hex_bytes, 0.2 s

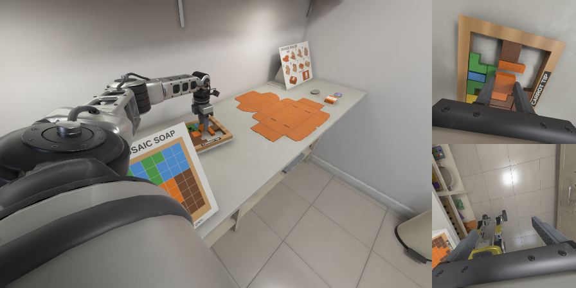R 413 105 -60, 0 100 0, 66 0 -75, 110. L -59 431 611, 1 100 0, 52 0 -86, 38. Base. Head 49 42. Camera 498, 0 67 74, 100 0 0

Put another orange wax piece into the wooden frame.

8008008008008008000007F8802801800800800BEE800800800800800
